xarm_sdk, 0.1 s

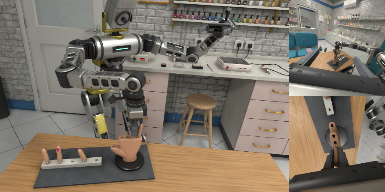R 555 -213 160, 0 0 -100, -88 47 0, 16. L 469 277 498, 23 -97 -7, -97 -23 -7, 110. Base. Camera 1105 -602 651, -70 55 -45, 59 80 6
right.set_servo_cartesian([555.0, -212.5, 160.2, -180.0, 0.0, -117.8])
right.set_gripper_position(121)
left.set_servo_cartesian([468.9, 277.1, 497.7, -135.0, -84.4, -121.7])
left.set_gripper_position(850)
base.move(0.0, 0.0, 0.0)

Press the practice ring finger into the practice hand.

right.set_servo_cartesian([555.1, -213.5, 162.2, -179.9, 0.0, -117.8])
right.set_gripper_position(0)
left.set_servo_cartesian([469.0, 276.9, 497.9, -135.2, -84.4, -121.6])
base.move(-0.3, 0.0, 0.0)
